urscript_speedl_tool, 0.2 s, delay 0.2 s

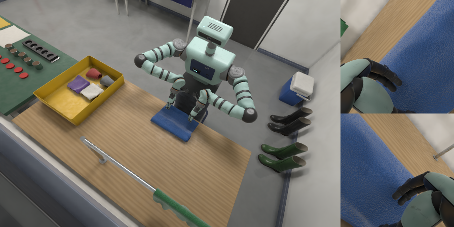R 99 975 664, 0 100 0, -54 0 -84, 43, tips 12 11 104, 18 68 105, 4 67 105. L 252 974 571, 0 100 0, 54 0 84, 44, tips 13 -11 105, 18 -67 105, 3 -68 105. Base. Camera 1832, 8 85 52, 100 -10 0

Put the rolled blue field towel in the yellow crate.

speedl(in_tool([0.000, 0.053, -0.038, 0.00, 0.00, 0.00]), a=5) # right
rq_move(86) # right
set_thumb([0.000, -0.010, 0.000]) # right
set_index([0.000, 0.011, 0.000]) # right
set_middle([0.000, 0.011, 0.000]) # right
speedl(in_tool([-0.002, -0.051, -0.037, 0.00, 0.00, 0.00]), a=5) # left
rq_move(85) # left
set_thumb([0.000, 0.012, 0.000]) # left
set_index([0.000, -0.010, 0.000]) # left
set_middle([0.000, -0.011, 0.000]) # left
set_base([0.000, 0.000, 0.00])
